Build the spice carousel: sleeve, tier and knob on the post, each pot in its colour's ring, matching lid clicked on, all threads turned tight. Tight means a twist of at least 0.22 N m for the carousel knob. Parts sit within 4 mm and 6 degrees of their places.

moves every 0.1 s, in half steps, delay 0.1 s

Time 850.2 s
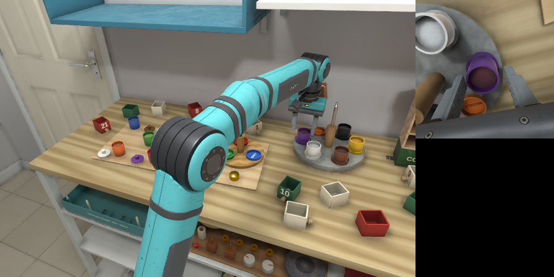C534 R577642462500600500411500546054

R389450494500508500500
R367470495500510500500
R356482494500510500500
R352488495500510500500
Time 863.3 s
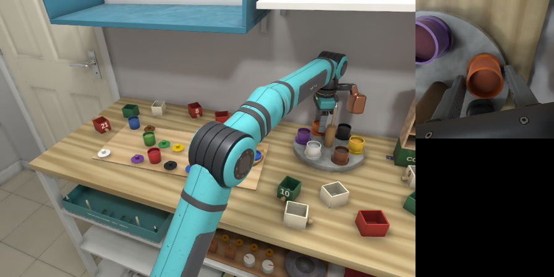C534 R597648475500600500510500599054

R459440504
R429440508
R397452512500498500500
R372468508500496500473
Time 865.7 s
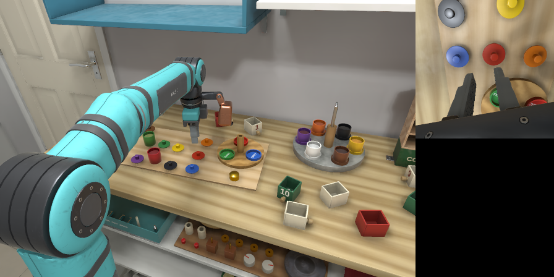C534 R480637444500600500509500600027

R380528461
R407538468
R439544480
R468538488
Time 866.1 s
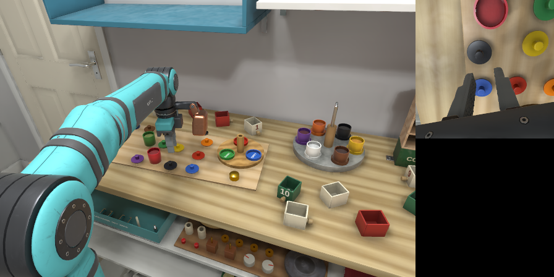C534 R464642439501600500510500600027

hold
hold
R497502497
hold
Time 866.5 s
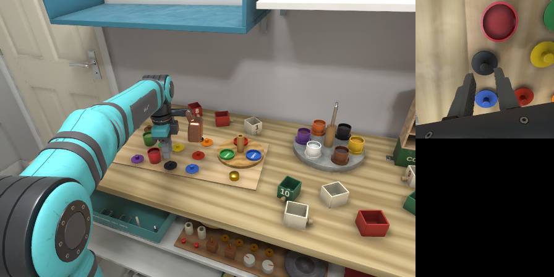C534 R462645439500600500510500600027

hold
hold
hold
R501498498
R503500499
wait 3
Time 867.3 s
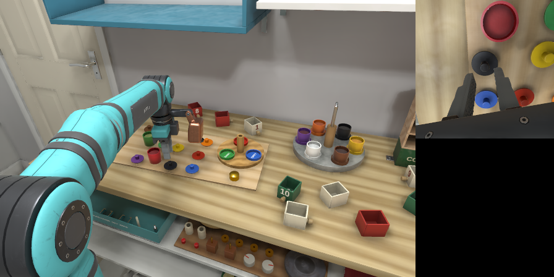C534 R462646439500600500510500600027

hold
R501508498
R499522497
R499540497
R499550497
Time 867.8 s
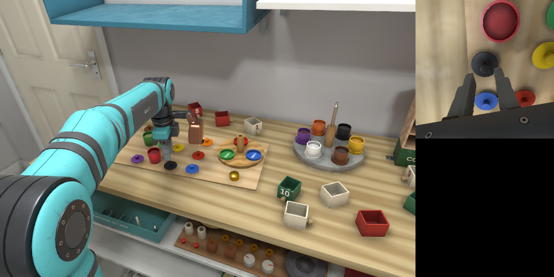C534 R462649439500600500510500600027

R501548498
R501538498
R500522500
hold
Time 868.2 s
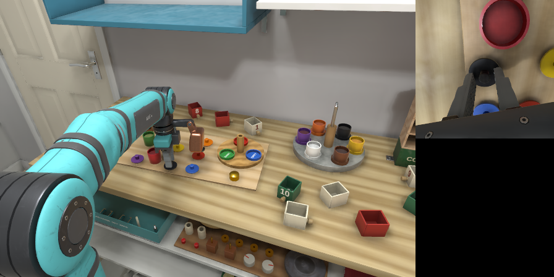C534 R462656439500600500510500600027

hold
R499500497500500500473
hold
hold
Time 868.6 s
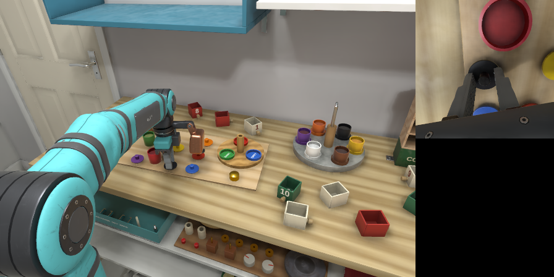C534 R462656439500600500510500600014

hold
hold
hold
R501482498
R504462500
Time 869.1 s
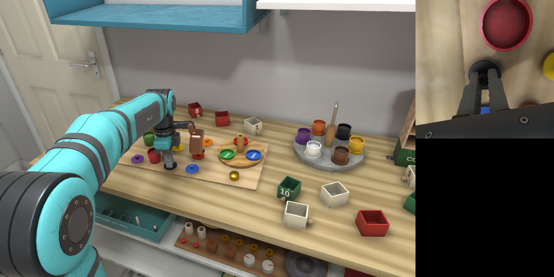C534 R462656439500600500510500600011

R515430505
R533408510
R564406519
R593420527
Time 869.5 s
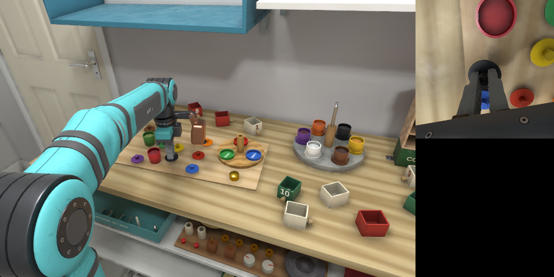C534 R467644440500600500509500600011

R616444535500498500500
R629460540
R637470542
R639476543500498500500
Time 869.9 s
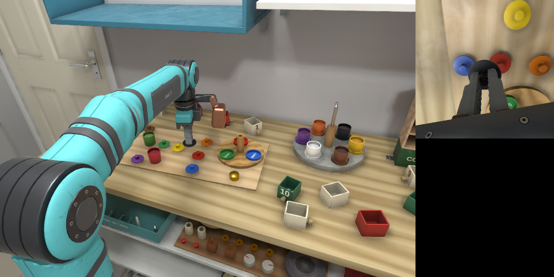C534 R485636447500600500509500600011

R640478543
R640482545501498498500
R640484545501498498500
R640488545
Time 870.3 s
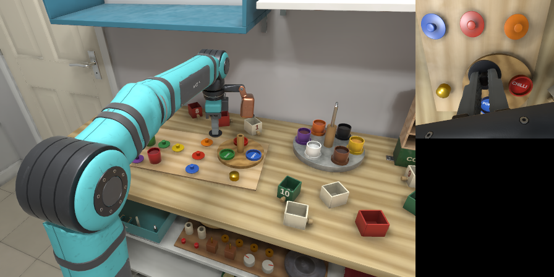C534 R507634454499600500508500600011

R639490547501498498500
R639494547501498498500
R638494549
R636496548500498500500
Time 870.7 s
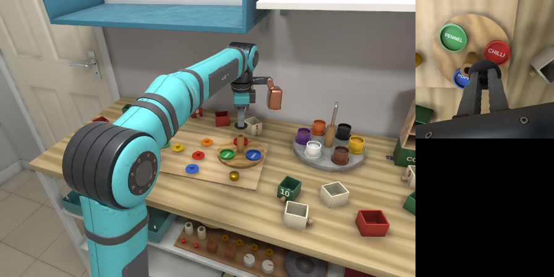C534 R529633462500600500506500600011

R635496550
R637496551501498498500
R637496551
R637496546
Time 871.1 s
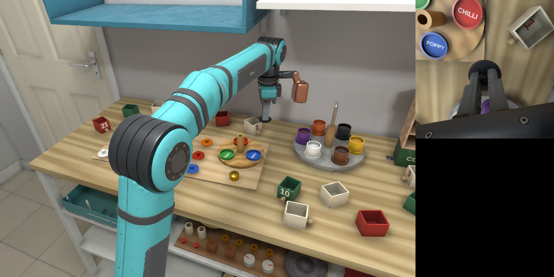C534 R551632470500600500505500600011

R640496539
R640494528
R643492516500502500500
R643490503
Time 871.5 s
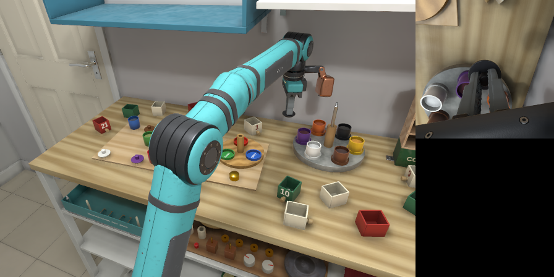C534 R574632476500600500505500600011

R644488490500504500500
R643488477
R641488465501504498500
R636494457501504498500
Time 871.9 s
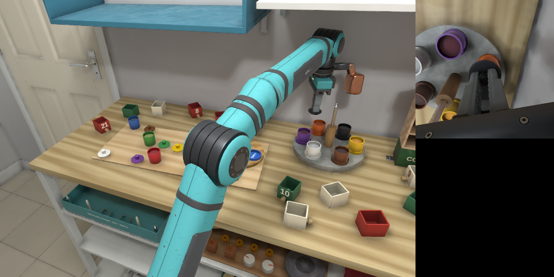C534 R596630473499600500507500600011

R622510455501504498500
R603526459500504500500
R569540471
R541542481
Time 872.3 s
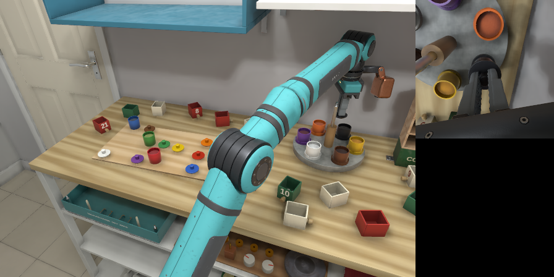C534 R614634467499600500509500600011

R517530490
hold
R502504496
hold
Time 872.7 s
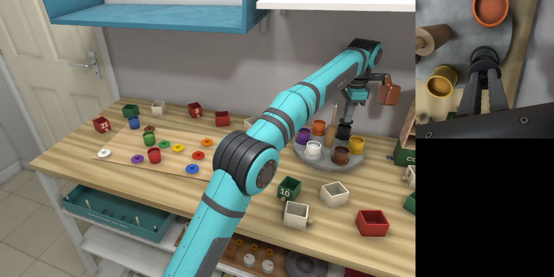C534 R617638466499600500510500600011

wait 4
R496494498
R494494498
hold
hold
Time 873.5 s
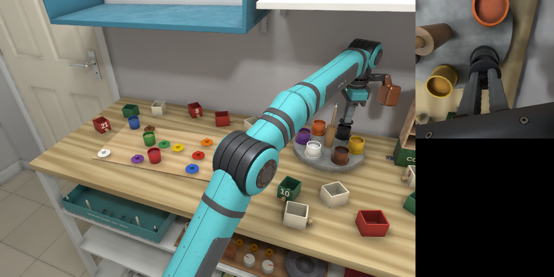C534 R616638466499600500510500600011

hold
R498506499
R498514499
R496522498
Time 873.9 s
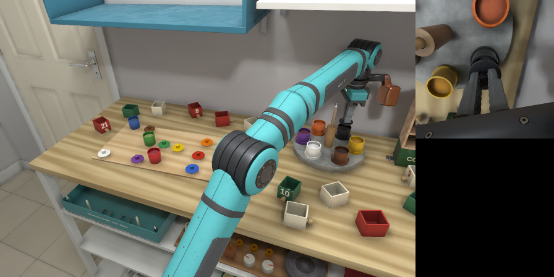C534 R616639466499600500510500600011

R497522497
R499522497
R499524497
R498524499
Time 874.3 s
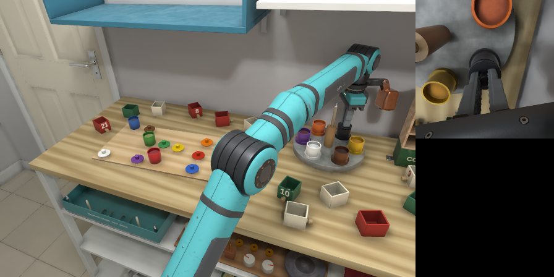C534 R616643466500600500510500600011

R498524499
R500524500
hold
hold
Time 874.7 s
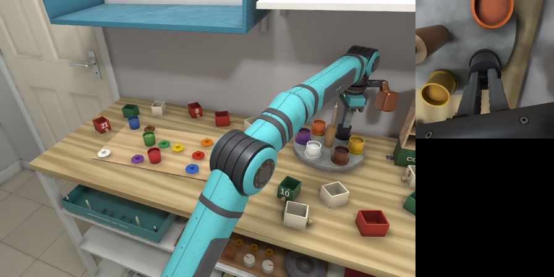C534 R616643466500600501510499600011

hold
R500510500
R498500499500500500514
R498498499
R496494498
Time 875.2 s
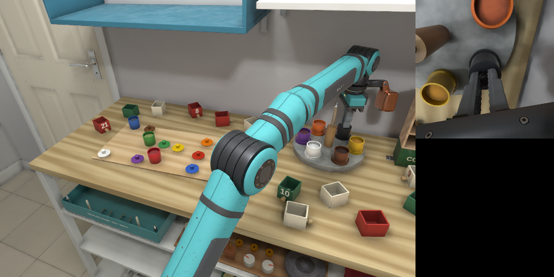C534 R616643466500600500510500600025

hold
R496492498
R494480499
R488466503500502500500
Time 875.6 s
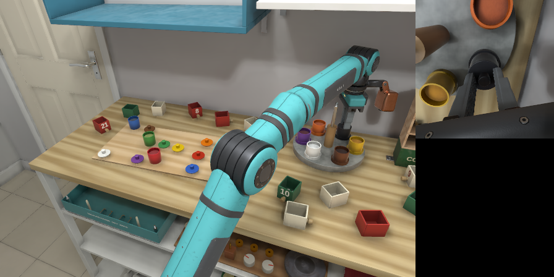C534 R616643466500600500510500600025

R468460519
R444466534500504500500
R411480544500502500500
R384494546500500500503
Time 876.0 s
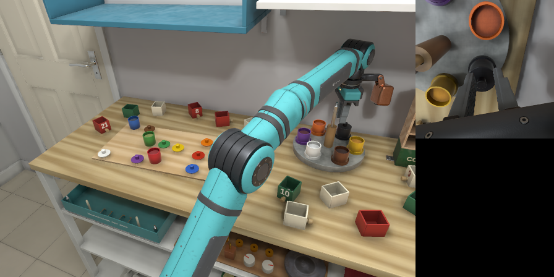C534 R609638471500600500511500599025

R367504536500496500500
R356506525500492500500
R353508513500490500500
R351508501500488500500
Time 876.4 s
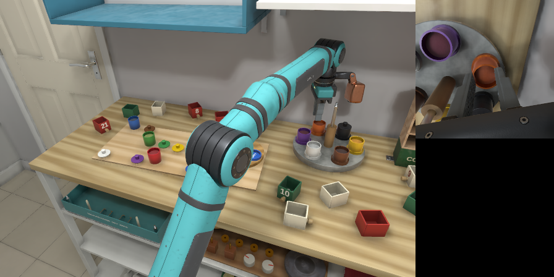C534 R588639476500600500508500600028

R351510492500488500500
R351510481500486500500
R354510470500486500500
R355510461502486501500
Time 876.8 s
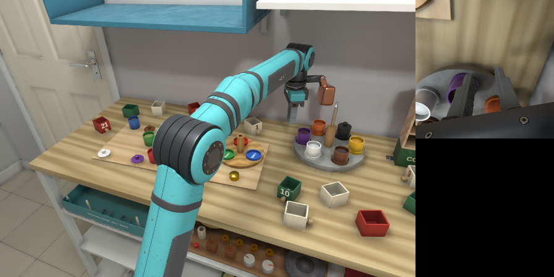C534 R565641474500600500501500600028

R356508460502488501500
R355508461500488500500
R353504471500488500500
R353502478500486500500
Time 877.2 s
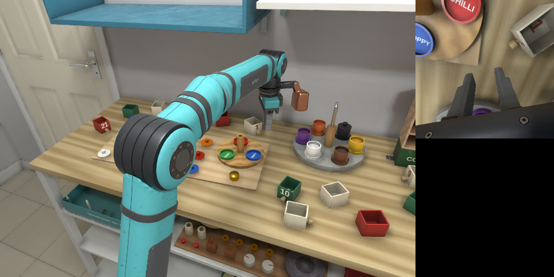C534 R543643468500600500494500600028

R351498488500486500500
R350496494499488502500
R351494503499488502500
R353494508499488502500
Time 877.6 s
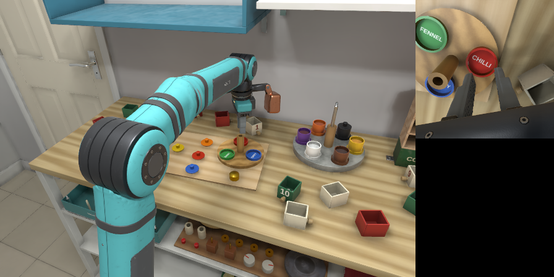C534 R519643467500600500487500599028

R355496513502490501500
R363500515502490501500
R392510512
R424516509499494502500
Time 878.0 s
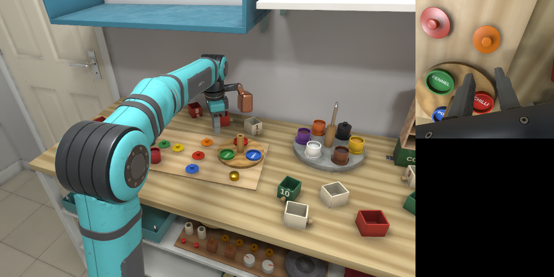C534 R498643470501600500481500598028

R457514503
hold
hold
hold
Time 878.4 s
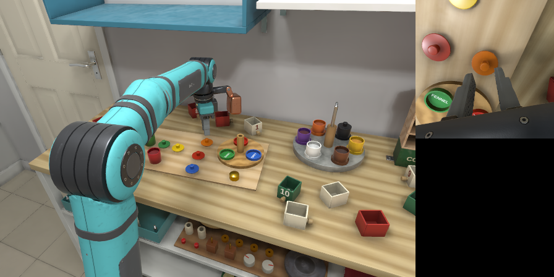C534 R493646470500600499480500598028

R498498499
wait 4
R501498498
hold
hold
hold
R499508497
R499522497
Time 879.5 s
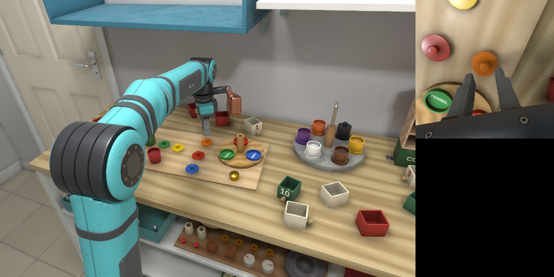C534 R493646470500600500480500598028

R499540497
R501550498
R499548497
R499538497
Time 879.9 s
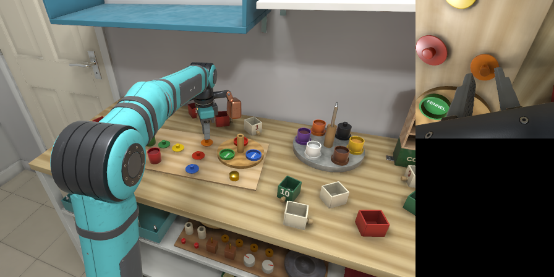C534 R493652470500600499480501598028

R498522499
hold
hold
R499498497501500498472
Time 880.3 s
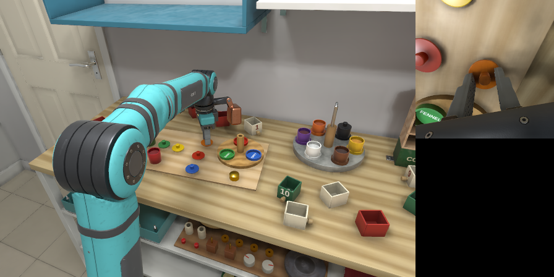C534 R493656470500600499480501598028

hold
hold
hold
hold
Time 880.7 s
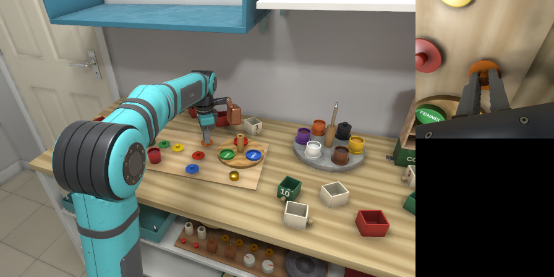C534 R493656470500600500480500598012

hold
R501480498
R507462499
R529440493502502501500
R556430487500504500500
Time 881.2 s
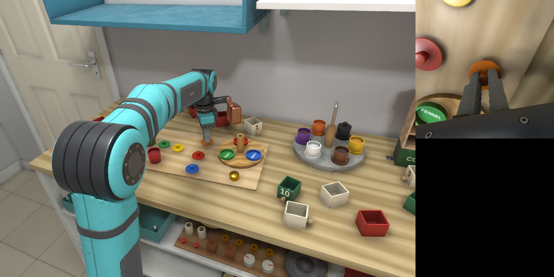C534 R494653470500600500480500598011

R591438481500506500500
R618454479500508500500
R639472482500510500500
R646482485500512500500
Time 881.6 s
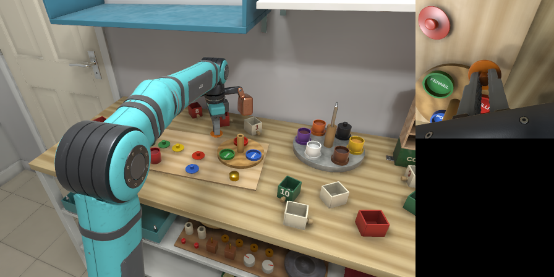C534 R508644468500600500483500599011

R649486493500512500500
R650488500500512500500
R650486506499510497500
R649486512499512497500
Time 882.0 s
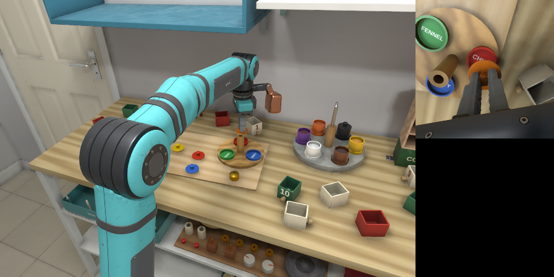C534 R531642467499600500490500599011

R648484520501512498500
R646482526501512498500
R646482530501512498500
R646480530501512498500
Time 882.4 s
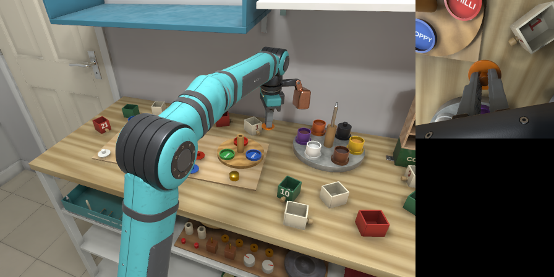C534 R555640471500600500496500600011

R646480526500514500500
R647478518500514500500
R645480508500514500500
R637486500501514498500
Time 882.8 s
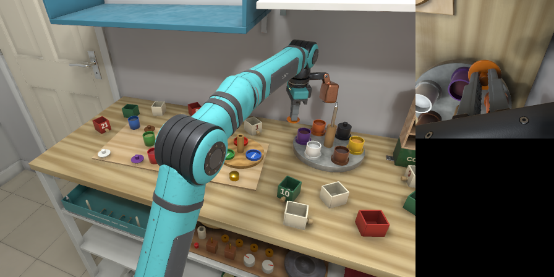C534 R578637475499600500503500600011

R609496495
R577506494501508498500
R541508496
hold
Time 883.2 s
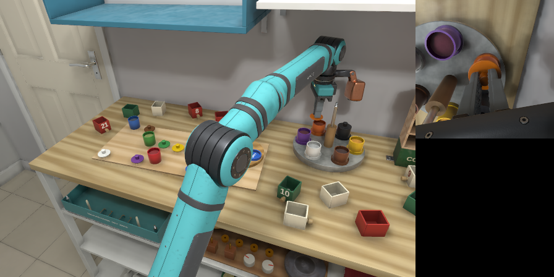C534 R595637475500600500509500600011

hold
R501498498
hold
hold
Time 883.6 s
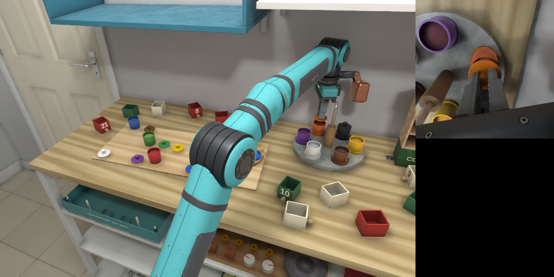C534 R597638475500600500510500600011

R499506497
R499514497
R499522497
R498522499
R498522499
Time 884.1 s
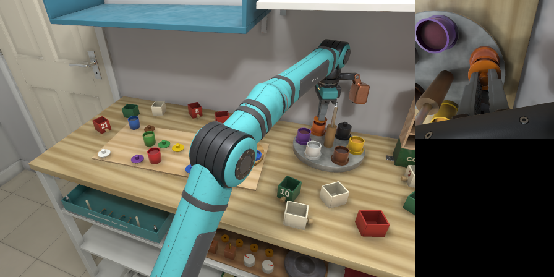C534 R597641475500600500510500600011

R498522499
R498524499
R498524499
R500524500
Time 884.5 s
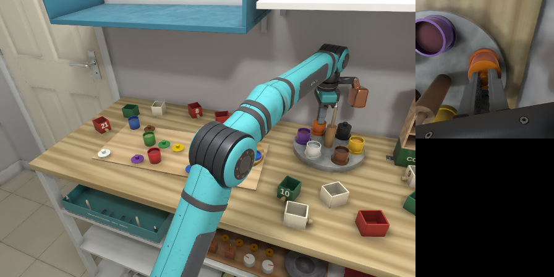C534 R597643475500600501510499600011

hold
hold
hold
R498512499
R498500499500500500514
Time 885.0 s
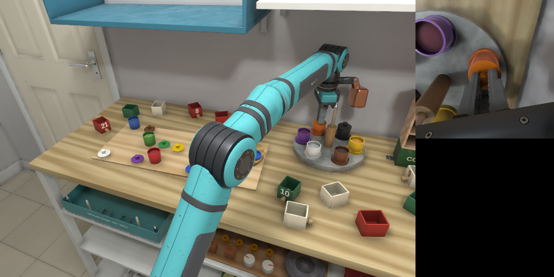C534 R597643475500600500510500600011

R498498499
R497496497500500500500
hold
R496494498
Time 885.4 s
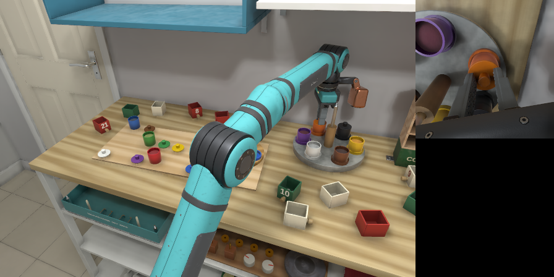C534 R597643475500600500510500600025

R492480499
R482468501
R451462507
R418466513
R386484516
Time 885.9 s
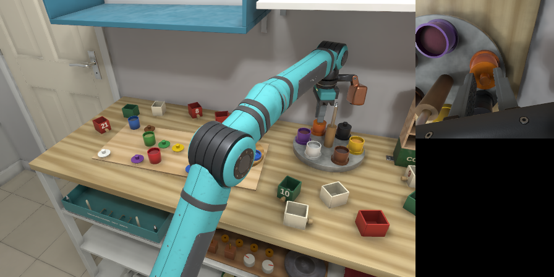C534 R593640476500600500510500600025

R366500512500500500503
R355512498
R351516481500502500500
R353516462
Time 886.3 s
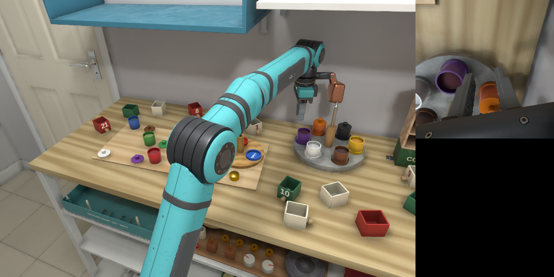C534 R573640477500600500510500600028

R354516450500504500500
R354512450500506500500
R352508454500506500500
R349502467500508500500
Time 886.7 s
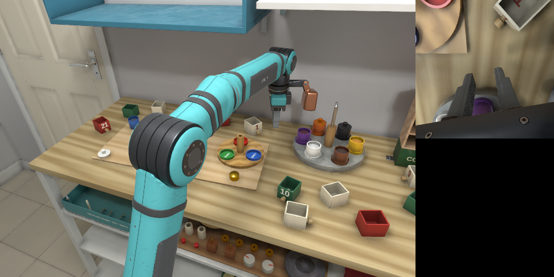C534 R550643471500600500512500599028

R347498475500508500500
R345496485500508500500
R345494490501508503500
R345492492501510503500
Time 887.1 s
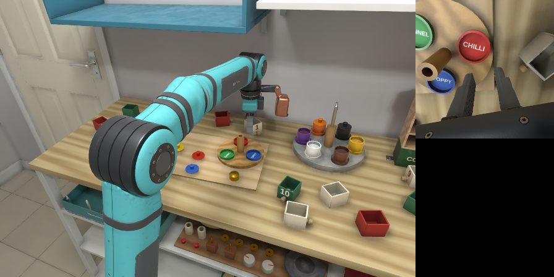C534 R527643467501600500516500599028

R346492494499510502500
R346492494500510500500
R344494493500510500500
R345492492502510501500
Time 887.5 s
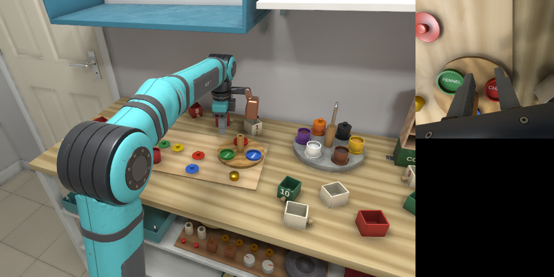C534 R503642466501600500522500598028

R345494490501510503500
R351498488499508502500
R360506487499508502500
R389516489
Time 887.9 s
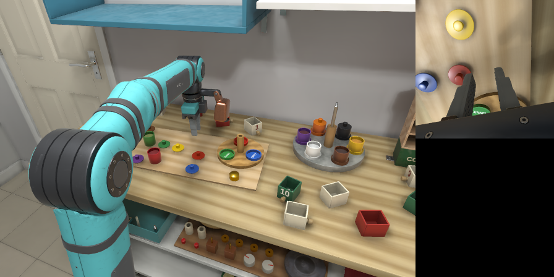C534 R479642465501600500527500596028

R425522492
R459520493499502502500
R482512497
hold
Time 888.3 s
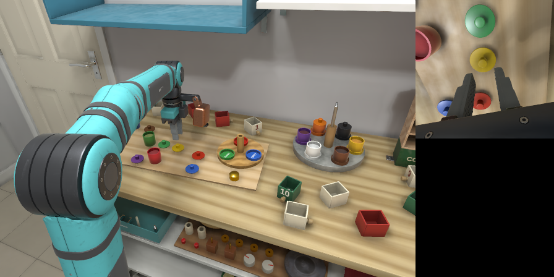C534 R467645464500600500529500596028

hold
hold
R498508499
R498522499
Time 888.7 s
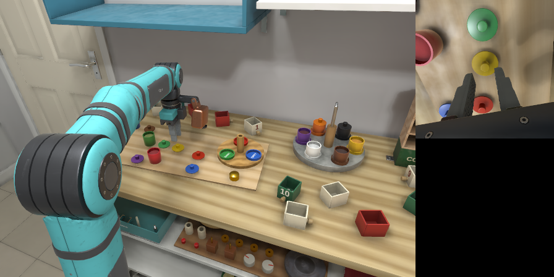C534 R466646464500600499529501596028

R498540499
R498550499
R499548497
R501538498
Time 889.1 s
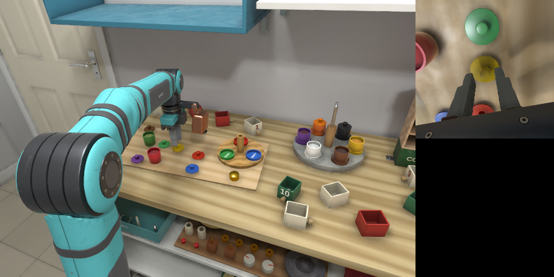C534 R466653464500600499529501596028

R501522498
hold
hold
R499500497501500498472
